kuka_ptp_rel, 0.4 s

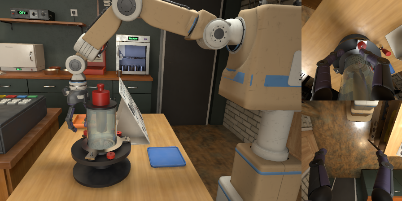R joints 142 5 -117 78 -84 54 64, 385 -139 474, 0 0 -100, 0 100 0, 126, tips 0 -74 146, 0 74 147. L joints 0 111 -74 75 -17 35 -129, 78 743 167, 0 0 -100, 83 -56 0, 38, tips 0 28 146, 0 -27 146. Torso joints 607. Base. Camera -649 558 480, 96 -11 -27, -10 -99 4

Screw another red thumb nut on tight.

R: PTP_REL {A1 -0.04, A2 0.10, A3 -0.09, A4 0.00, A5 0.03, A6 -0.02, A7 -0.11}
L: PTP_REL {A1 18.43, A2 0.91, A3 -20.21, A4 -1.09, A5 0.26, A6 0.77, A7 33.24}
L: GRIP(38.0)
